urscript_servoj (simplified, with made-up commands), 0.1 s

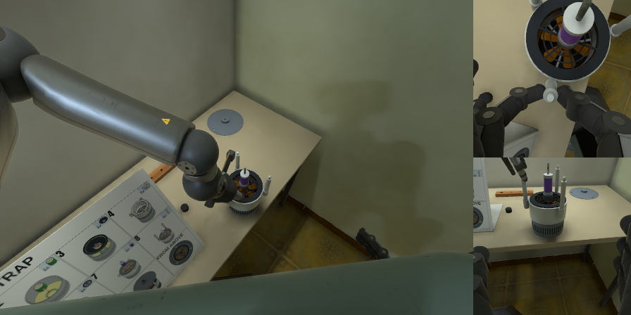R joints -65 -4 53 129 -72 33 86, 180 -278 227, 80 55 -23, 58 -81 10, 126, tips 0 -75 145, 23 74 147, 0 74 147, -23 74 147. L joints 100 11 -116 127 -61 -30 -103, 403 -14 206, 34 -20 -92, -56 -83 -3, 8, tips 0 12 143, 23 -78 145, 0 -13 146, -23 -78 145. Torso joints 897. Base. Camera 124 -9 776, 57 -6 -82, -11 -99 0
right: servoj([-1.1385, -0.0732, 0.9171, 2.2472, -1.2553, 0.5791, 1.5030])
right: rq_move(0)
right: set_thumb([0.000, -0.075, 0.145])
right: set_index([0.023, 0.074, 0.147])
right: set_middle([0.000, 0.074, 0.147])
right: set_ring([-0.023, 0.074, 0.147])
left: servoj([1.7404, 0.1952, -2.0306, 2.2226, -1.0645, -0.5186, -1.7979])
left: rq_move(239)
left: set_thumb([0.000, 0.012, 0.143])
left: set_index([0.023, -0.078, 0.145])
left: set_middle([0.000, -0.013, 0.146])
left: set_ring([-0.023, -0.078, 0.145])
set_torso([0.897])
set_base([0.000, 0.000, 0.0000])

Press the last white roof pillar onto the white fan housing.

left: servoj([1.7397, 0.1961, -2.0311, 2.2231, -1.0641, -0.5183, -1.7977])
left: rq_move(236)
left: set_thumb([0.000, 0.013, 0.143])
left: set_middle([0.000, -0.014, 0.146])
left: set_ring([-0.023, -0.079, 0.145])
set_base([0.000, 0.000, -0.0001])
